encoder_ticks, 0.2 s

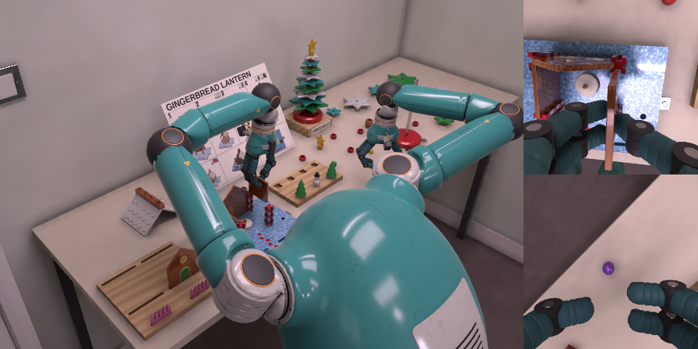R joints 121 139 -90 131 104 -86 -31, 292 -470 84, 1 0 -100, 67 74 0, 24, tips 0 -21 130, 12 20 130, -12 20 130. L joints 143 25 -81 85 -69 94 0, 421 -104 150, 1 9 -100, -1 -100 -9, 0, tips 0 10 145, 12 -8 146, -12 -8 147. Torso joints 331. Base. Camera -364 642 937, 59 -57 -58, -69 -72 0
3423,3630,1023,3537,3235,1067,1700,24,0,-21,130,12,20,130,-12,20,130,3670,2338,1132,3018,1266,3119,2048,0,0,10,145,12,-8,146,-12,-8,147,331,0,0,2048

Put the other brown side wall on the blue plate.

3423,3630,1023,3537,3235,1067,1700,24,0,-21,130,12,20,130,-12,20,130,3667,2339,1132,3020,1265,3117,2044,0,0,-6,138,12,3,141,-12,5,141,331,0,0,2048
